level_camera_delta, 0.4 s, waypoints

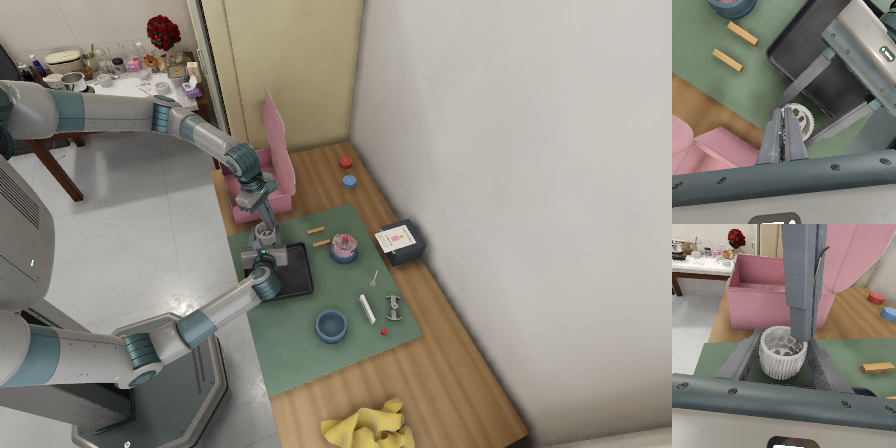R -174 935 666, -13 35 93, 99 0 14, 64. L -152 902 666, 22 97 -10, -46 1 -89, 3. Base. Camera 989, 5 80 60, 100 -6 0

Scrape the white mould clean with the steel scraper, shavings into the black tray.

R499502500500500500491 L485502468499500501497 B500500500
